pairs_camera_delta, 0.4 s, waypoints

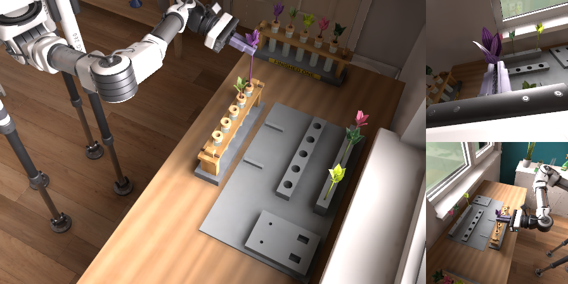R 107 -261 1206, 86 51 -7, -46 71 -54, 5. Base. Camera 1880, 1 -60 -80

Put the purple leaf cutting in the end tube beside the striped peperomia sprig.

position x=-1 y=+43 z=+58 grip=+2 | base forward=+0 left=+0 turn_left=+0.0
